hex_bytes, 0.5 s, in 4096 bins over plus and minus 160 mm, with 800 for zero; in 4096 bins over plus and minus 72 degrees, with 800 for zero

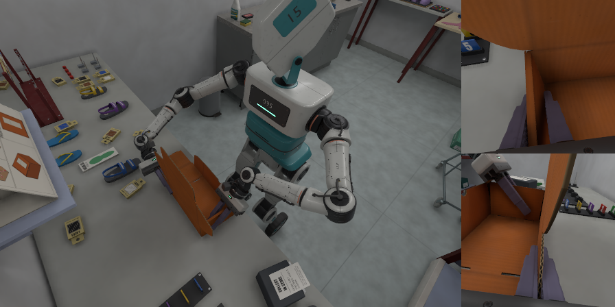R -197 864 517, 59 32 -74, -78 0 -62, 3. L -24 873 375, -53 74 -41, -63 -2 78, 21. Base. Camera 1730, 5 76 65, 100 -6 0

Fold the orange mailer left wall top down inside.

7BD78372C8627B97D8B32800800800800800800FFF800800800
